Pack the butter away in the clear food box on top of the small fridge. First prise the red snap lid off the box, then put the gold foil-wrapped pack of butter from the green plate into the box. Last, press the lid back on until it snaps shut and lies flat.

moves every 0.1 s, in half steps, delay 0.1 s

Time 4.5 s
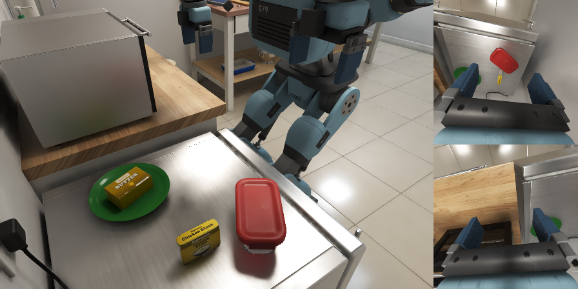C537 R480565459500600500552500415094e437531549 L541547367500600500552500415094e639500386

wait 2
L505502496500498500500
L510504493498494501500
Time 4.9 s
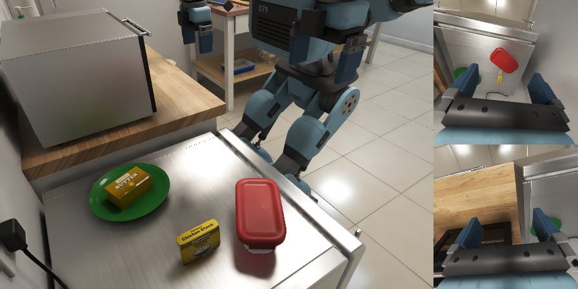C537 R480565460500600500552500415094e437531549 L541547367500600500553500415094e639501386

L517508488498492499500
L524512484498488499500
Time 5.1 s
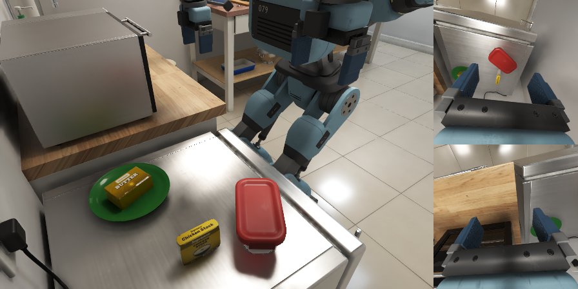C537 R480565459500600500552500415094e437531549 L543548365500600499555499417094e641502386

L530514480498484499500e522514504
L535518479495482497500e526516504
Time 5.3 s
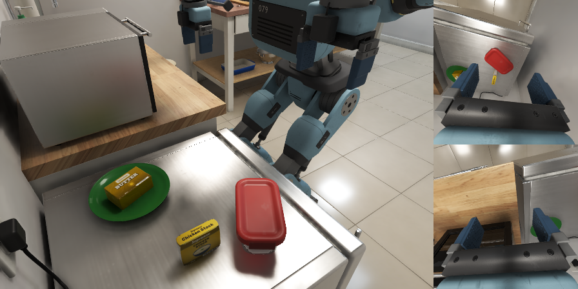C537 R480565459500600500552500415094e437531549 L546550363501600498560498420094e643504387

L539524478495480497500e528522504
L542530474495478497500
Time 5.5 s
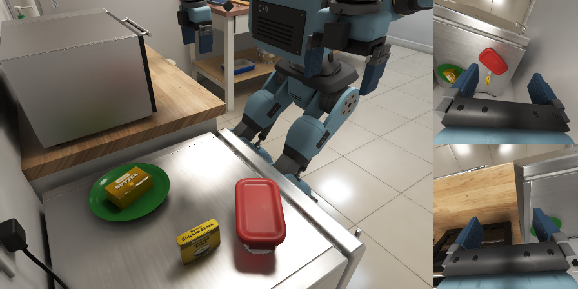C537 R480565460500600500552500415094e437531549 L549551361502600496565496424094e645505387

L544534474495476497500
L543538476495474497500
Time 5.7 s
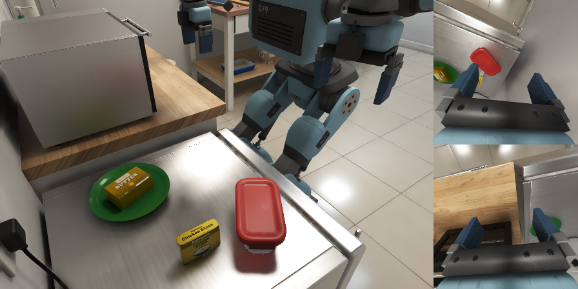C537 R480565460500600500552500415094e437531549 L554555358503600495571494430094e648509387

L540544479495474497500e530542501
L536550483495472497500e525546501
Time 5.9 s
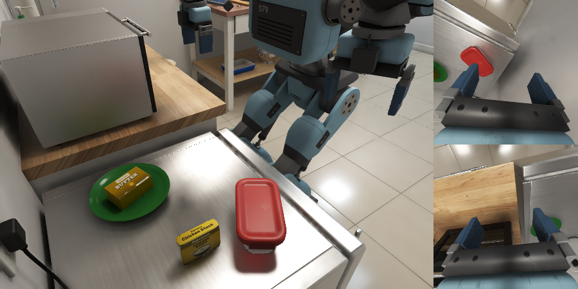C537 R481565459500600500552500415094e437531549 L560561355504600493579492440094e654516387

L531554486495472497500e520552498
L524558490495474497500e515558495
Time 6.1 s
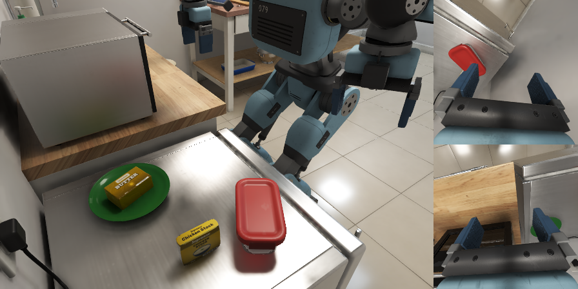C537 R481565460500600500552500415094e437531549 L563565354506600492584491447094e655519387

L515560495493476498500e508562493
L504562501493476498500e503570491
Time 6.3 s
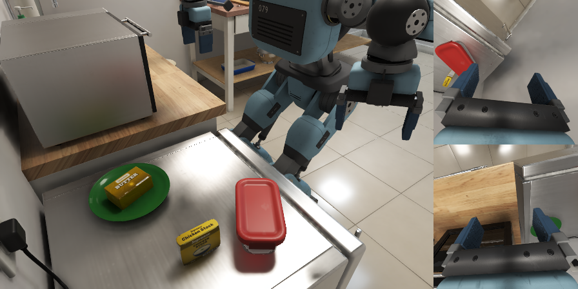C537 R481565459500600500552500415094e437531549 L565572353507599491589490455094e657526387

L495560504491476499500e494572487
L483558507491480499500e485566484
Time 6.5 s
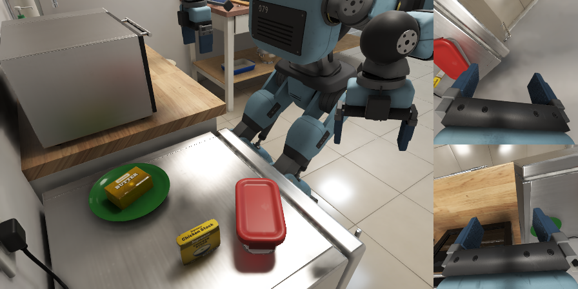C537 R481565460500600500552500415094e437531549 L565579353509599489593488464094e658533386

L472556513491482499500
L464552517489484499500e471560482
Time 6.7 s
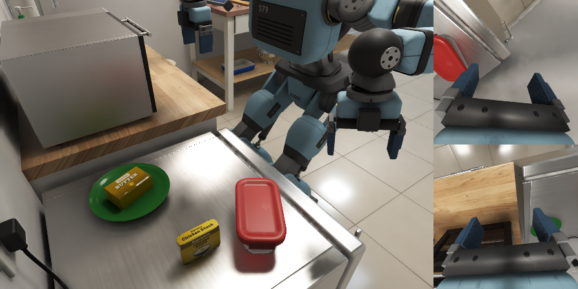C537 R481565459500600500552500415094e437531549 L563585354510598486595486472094e656541384

L456544520485486500500e465554481
L448536522484488503500e459544481
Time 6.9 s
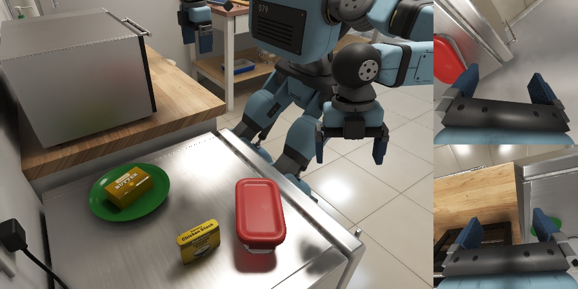C537 R481565459500600500552500415094e437530549 L557592357511597481597485480094e651550381

L442528524484488503500e454542481
L439522525484490503500e444536480
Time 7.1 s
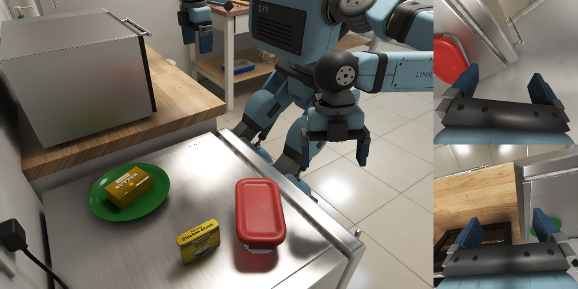C537 R481565459500600500552500415094e437531549 L551595360511596475598485485094e645555379

L437516526483492505500e446526481
L437508526481494508500e447520483
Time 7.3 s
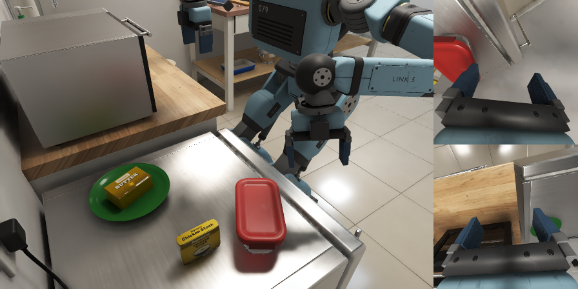C537 R480565459500600500552500415094e437531549 L544597362510595469598486489094e639558377

L437502528480496508500e445514483
L440498529479496506500e443508484
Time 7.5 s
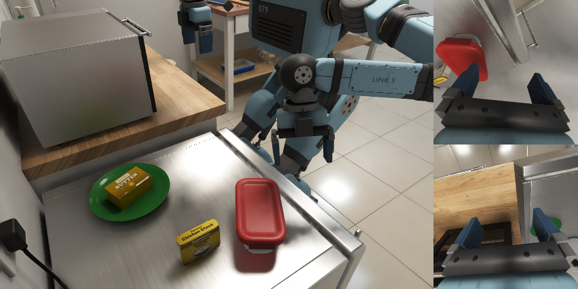C537 R481565459500600500552500415094e437531549 L539597365509593464599488492094e636559376

L443492526481498508500e443500486
L447490525481498508500e452500487
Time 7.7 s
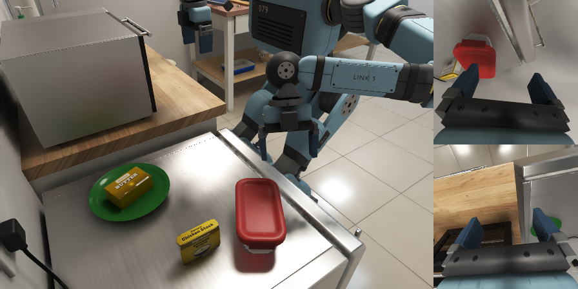C537 R480565459500600500552500415094e437531549 L531596369506589456599490494094e627560374

L453488523481498508500e453496489
L458486521484498509500e460494491
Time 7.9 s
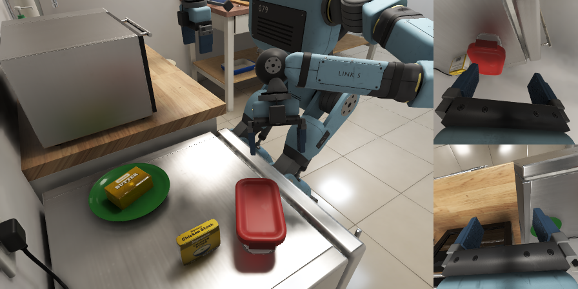C537 R480565459500600500552500415094e437530549 L525595371504586449600493496094e621560373

L464484517486500509500e462488493
L469486516487500506500e465488494
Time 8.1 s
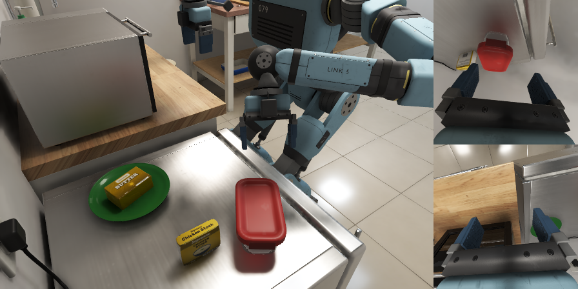C537 R480565459500600500552500415094e437531549 L522594373502584446600496496094e619559372

L475488514489500505500e474492496
L480492510491500505500e482496497
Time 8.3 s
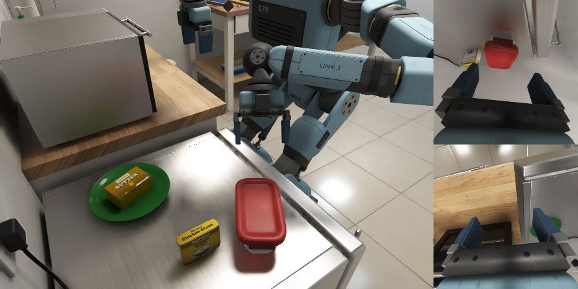C537 R480565459500600500552500415094e437531549 L519592375500581442600498497094e615558372

L487494506495500504500e487494498
L491496505497500503500
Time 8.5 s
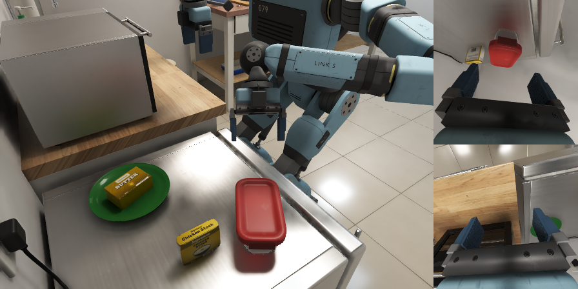C537 R480565459500600500552500415094e437531549 L517591376498579439600499497094e612557371

hold
hold
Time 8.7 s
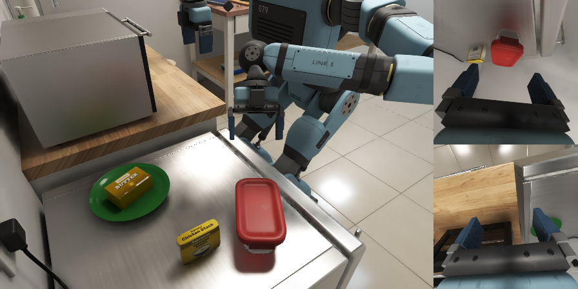C537 R480565459500600500552500415094e437531549 L516591376498579438600500497094e611557371

hold
L501514498
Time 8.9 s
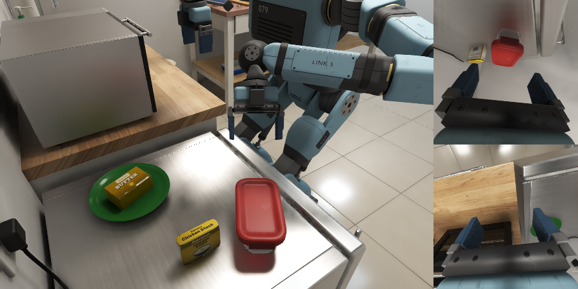C537 R480565459500600500552500415094e437531549 L516591376498579438600500497094e612557371

L501530496
L501552491
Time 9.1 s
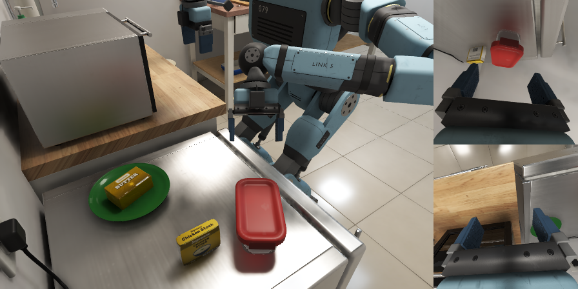C537 R480565460500600500552500415094e437531549 L516593376498579439600500497094e612557371

L500566487
L500570487
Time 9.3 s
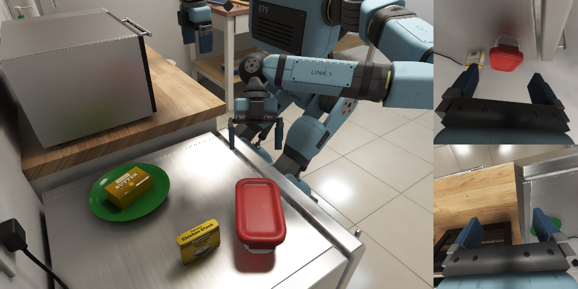C537 R481565459500600500552500415094e437531549 L516601374498579439600500497094e612560372

L499562490e499512502
L500546492
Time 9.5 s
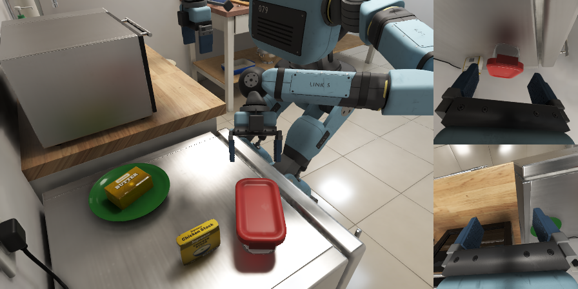C537 R481565459500600500552500415094e437531549 L516609373498579439600500497094e612562372

L501526496
L501512498
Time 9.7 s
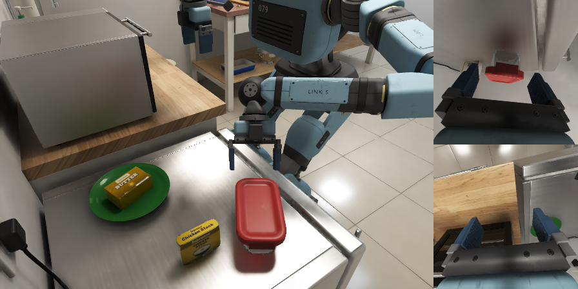C537 R480565459500600500552500415094e437530549 L516611373498579439600500497094e612562372

hold
L500500500
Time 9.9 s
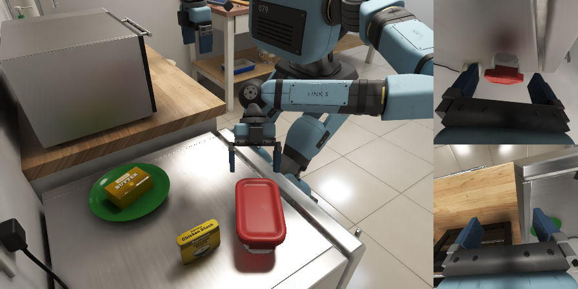C537 R480565459500600500552500415094e437531549 L516612372498579439600500497094e612563372

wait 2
L500508494
L502518485499502498500
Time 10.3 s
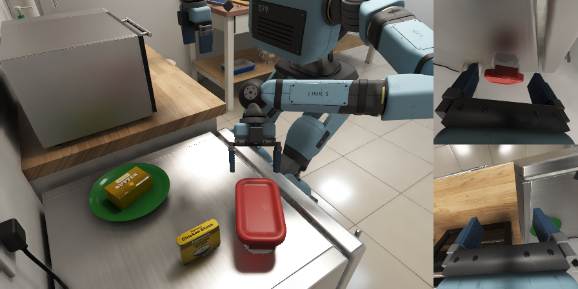C537 R480565459500600500552500415094e437531549 L516612372498579439600500497094e612563372

L503528476
L501532470
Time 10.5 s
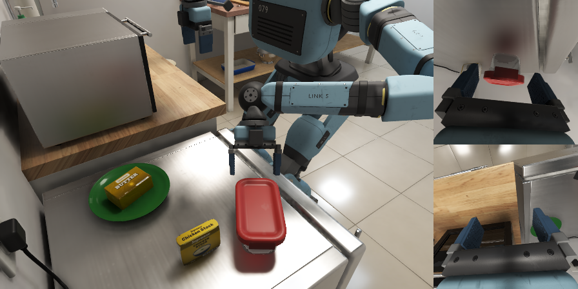C537 R480565460500600500552500415094e437531549 L516615370498579438600499496094e613564372

L501532470
L501530475
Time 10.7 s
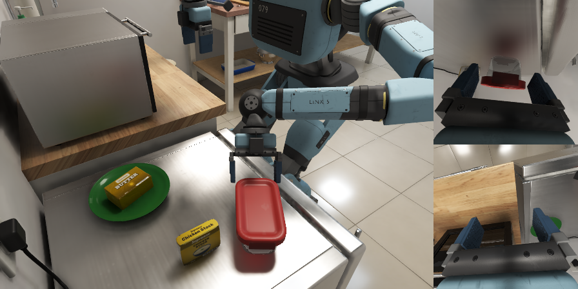C537 R480565459500600500552500415094e437531549 L517618367498579438600499496094e613564373

L499528477
L499526482
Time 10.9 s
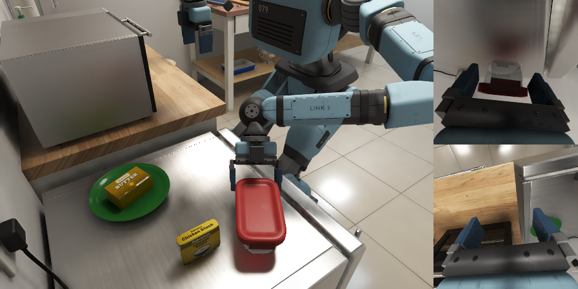C537 R480565459500600500552500415094e437531549 L516622364498579438600499496094e613565373

L500518485
L500510492
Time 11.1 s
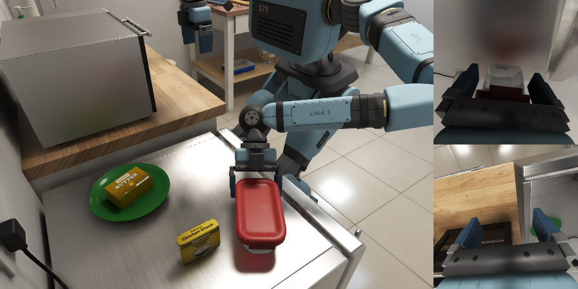C537 R480565459500600500552500415094e437531549 L516624362498579438600499496094e613566373

L501504496
hold
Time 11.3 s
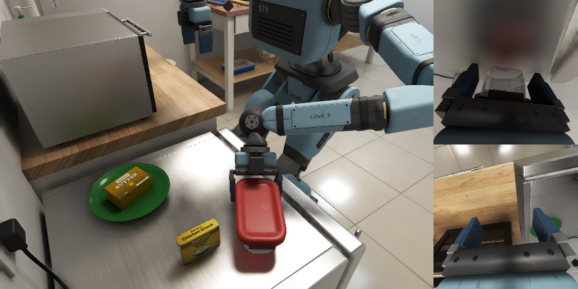C537 R480565459500600500552500415094e437531549 L516625361498579438600499496094e613566373

hold
L500500500500500500466
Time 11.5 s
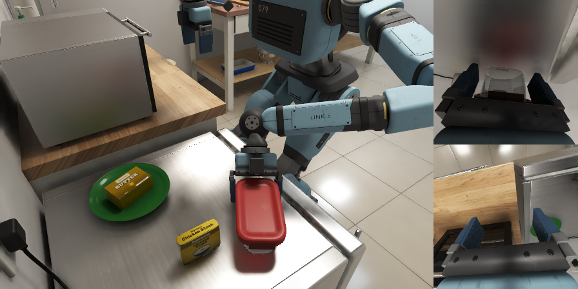C537 R480565459500600500552500415094e437531549 L516625361498579438600499496094e613566373

hold
hold
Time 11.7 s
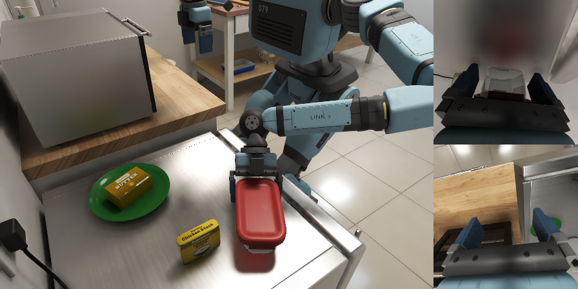C537 R480565459500600500552500415094e437531549 L516625361498579438600499496080e613566373

hold
hold
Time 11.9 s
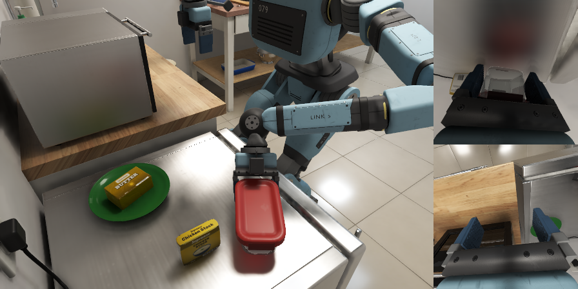C537 R480565459500600500552500415094e437531549 L516625361498579438600499496077e613566373

hold
L501500502506502500500
L499498502515502500500
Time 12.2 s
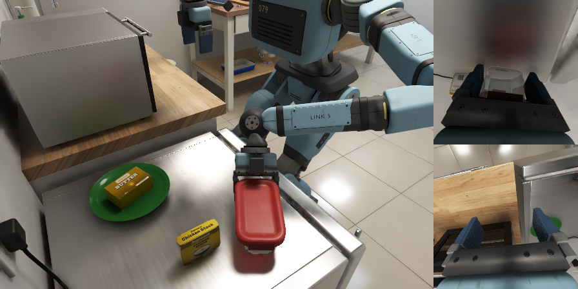C537 R480565459500600500552500415094e437531549 L516625361498580440600500495077e614566373

L499498502516500499500
L500498500516500499500
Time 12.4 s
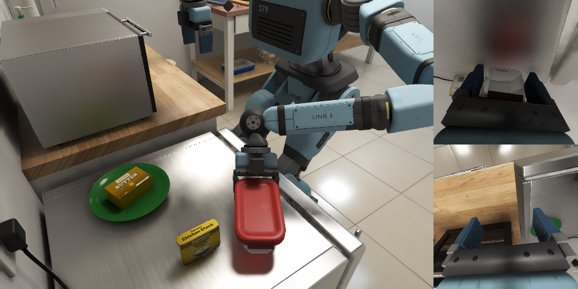C537 R481565460500600500552500415094e437531549 L516625361498583444600500495077e614566373

L500500500518500499500
L501500502519500500500
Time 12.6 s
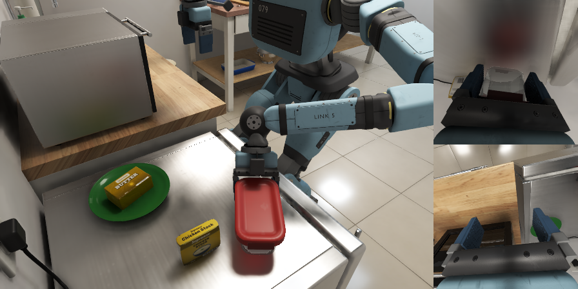C537 R481565460500600500552500415094e437531549 L516624361498586449600500495077e615565373

L501500502519500500500
L500502500518500499517
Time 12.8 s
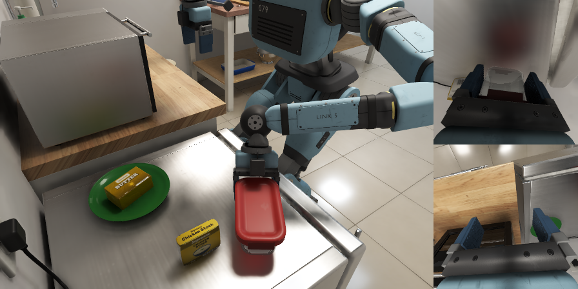C537 R481565460500600500552500415094e437531549 L516624362497589454600500495077e615565373

L500504500514500498500
L500504500
